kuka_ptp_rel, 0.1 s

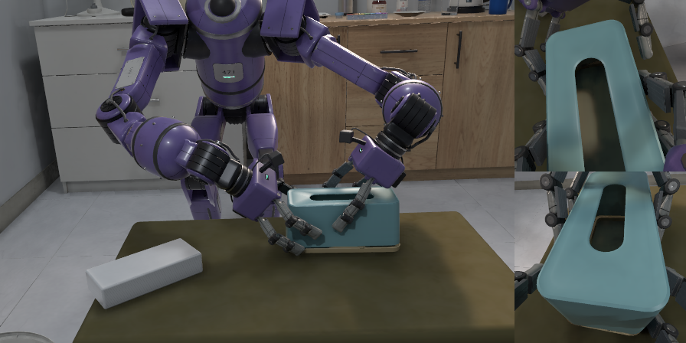R joints 105 34 -55 62 -71 60 -51, 725 184 46, -16 79 -60, 97 0 -25, 128. L joints 81 65 -20 74 97 -88 106, 733 242 66, -1 -59 -81, -100 1 1, 99. Torso joints 66. Camera 1707 94 512, -94 -1 -34, 0 100 -4

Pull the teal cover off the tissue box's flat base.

R: PTP_REL {A1 -0.03, A2 -0.06, A3 0.21, A4 -0.20, A5 0.12, A6 -0.05, A7 -0.37}
L: PTP_REL {A1 0.10, A2 0.44, A3 0.30, A4 0.66, A5 0.30, A6 -0.39, A7 0.63}
L: GRIP(82.0)
